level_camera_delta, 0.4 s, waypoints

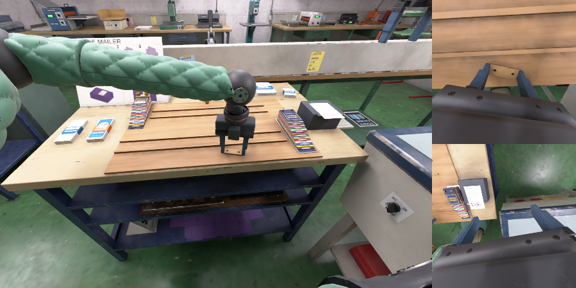R 564 92 608, 0 100 0, 97 0 24, 110. L 56 380 412, 0 100 0, 99 0 -17, 57. Camera 400, 0 65 76, 100 0 0

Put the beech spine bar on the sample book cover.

R500500501500500500500 L503451503500500501497
